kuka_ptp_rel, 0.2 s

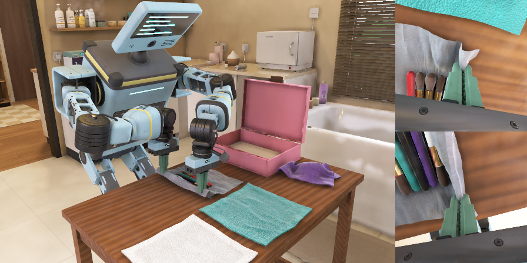R joints 113 24 -97 127 -103 91 -72, 340 -69 756, -1 -7 -100, -5 -100 7, 2. L joints 122 -4 -106 64 98 -73 63, 551 -75 753, -1 -5 -100, -5 -100 5, 2. Torso joints 314. Base. Camera 1265 -785 1287, -68 66 -31, 70 71 -3

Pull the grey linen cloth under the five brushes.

R: PTP_REL {A1 1.05, A2 -3.15, A3 0.32, A4 -2.36, A5 2.69, A6 2.49, A7 0.66}
R: GRIP(2.1)
L: PTP_REL {A1 0.49, A2 3.44, A3 1.18, A4 4.06, A5 -0.11, A6 1.70, A7 0.43}
